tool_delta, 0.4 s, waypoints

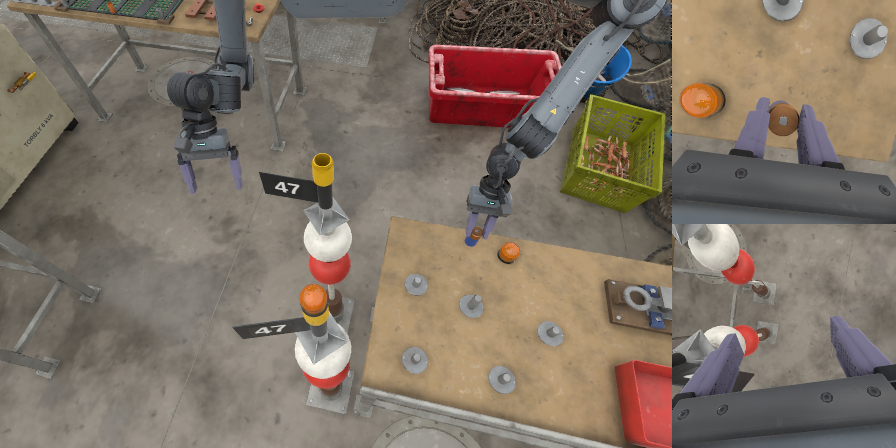R -286 698 521, 5 90 -43, -100 0 -10, 94. L 360 877 494, -9 93 -37, -98 0 22, 32. Base. Camera 1808, -1 86 51, 100 1 0

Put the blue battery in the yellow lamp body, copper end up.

R500500500 L555615429490500525468
